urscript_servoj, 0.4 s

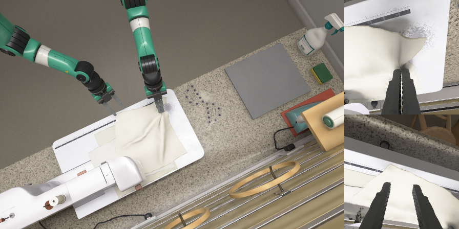R joints -48 -12 78 -26 -40 48, 241 -38 884, 52 15 -84, -27 96 0, 36. L joints -13 -7 83 -2 -46 4, 329 132 912, 49 -8 -87, 17 99 0, 2. Torso joints 522. Base. Camera 571 74 1944, -19 9 -98, 43 90 0
servoj([-0.8329, -0.2106, 1.3628, -0.4560, -0.7055, 0.8457]) # right
rq_move(139) # right
servoj([-0.2212, -0.1244, 1.4473, -0.0345, -0.8032, 0.0711]) # left
rq_move(249) # left
set_torso([0.522])
set_base([0.000, 0.000, 0.0000])

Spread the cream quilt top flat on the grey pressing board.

servoj([-0.8334, -0.0418, 1.1151, -0.5484, -0.7669, 1.1393]) # right
rq_move(241) # left
